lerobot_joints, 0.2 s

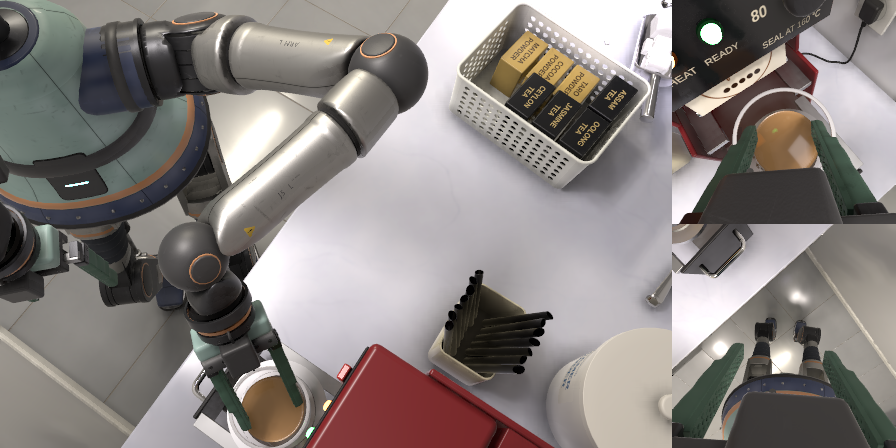R joints 130 4 -91 80 129 -98 79, 346 42 1224, 0 0 -100, 0 -100 0, 80. L joints -50 131 68 113 78 -77 76, 522 241 1165, 62 14 -77, 22 -97 1, 54. Torso joints 383. Camera 564 312 1887, -33 7 -94, 20 98 0
{"right_j1.pos": 130.2, "right_j2.pos": 3.6, "right_j3.pos": -91.1, "right_j4.pos": 80.0, "right_j5.pos": 129.5, "right_j6.pos": -97.9, "right_j7.pos": 78.8, "right_grip.pos": 100, "left_j1.pos": -50.1, "left_j2.pos": 131.1, "left_j3.pos": 67.5, "left_j4.pos": 112.6, "left_j5.pos": 78.3, "left_j6.pos": -76.9, "left_j7.pos": 76.2, "left_grip.pos": 68, "t1.pos": 383.0}

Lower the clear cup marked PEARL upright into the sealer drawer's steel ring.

{"right_j1.pos": 130.2, "right_j2.pos": 3.6, "right_j3.pos": -91.1, "right_j4.pos": 80.1, "right_j5.pos": 129.5, "right_j6.pos": -97.8, "right_j7.pos": 78.9, "right_grip.pos": 100, "left_j1.pos": -51.0, "left_j2.pos": 130.7, "left_j3.pos": 64.6, "left_j4.pos": 114.6, "left_j5.pos": 75.5, "left_j6.pos": -74.3, "left_j7.pos": 78.8, "left_grip.pos": 71, "t1.pos": 383.3}
